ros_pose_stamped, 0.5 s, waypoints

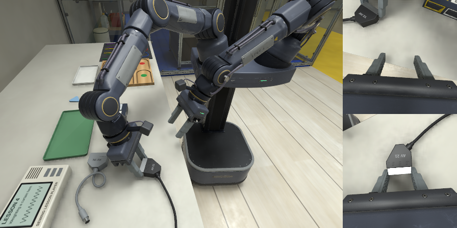R 572 -466 821, 7 33 -94, 98 -19 0, 46. L 451 -356 856, 16 -51 -85, -95 -31 0, 63. Camera 890 -399 1284, -76 5 -64, 4 100 2
right_pose: {position: {x: 0.5721, y: -0.4664, z: 0.8208}, orientation: {x: -0.758, y: -0.629, z: -0.135, w: 0.109}}
right_gripper: {position: 0.0461}
left_pose: {position: {x: 0.4508, y: -0.3560, z: 0.8562}, orientation: {x: 0.778, y: -0.564, z: 0.223, w: 0.164}}
left_gripper: {position: 0.0627}

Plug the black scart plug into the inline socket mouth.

right_pose: {position: {x: 0.5101, y: -0.4349, z: 0.8315}, orientation: {x: -0.654, y: -0.737, z: -0.116, w: 0.127}}
right_gripper: {position: 0.0362}
left_pose: {position: {x: 0.4508, y: -0.3566, z: 0.8596}, orientation: {x: 0.778, y: -0.564, z: 0.223, w: 0.164}}
